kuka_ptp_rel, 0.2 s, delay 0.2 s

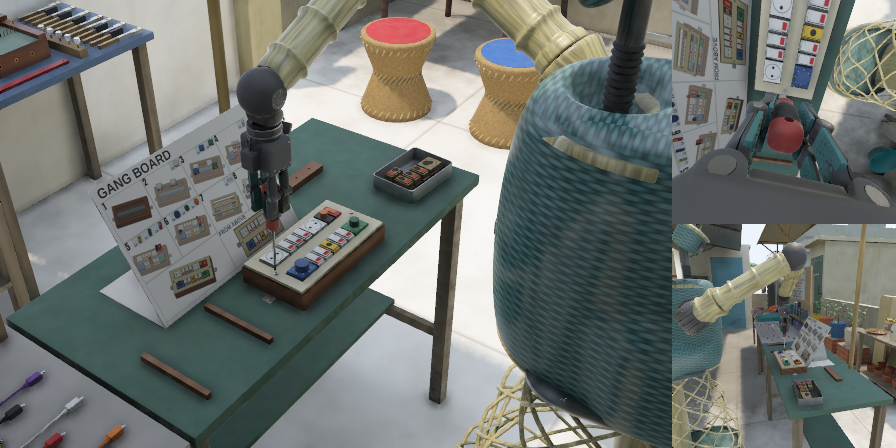R joints 122 18 61 111 -65 -65 4, 623 74 1022, 0 -1 -100, -97 25 0, 30. Torso joints 641. Base. Camera -111 1146 1905, 39 -71 -59, -88 -47 -2

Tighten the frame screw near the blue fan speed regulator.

PTP_REL {A1 -2.12, A2 0.96, A3 2.34, A4 0.14, A5 -1.84, A6 -2.00, A7 -21.88}
GRIP(0.0)
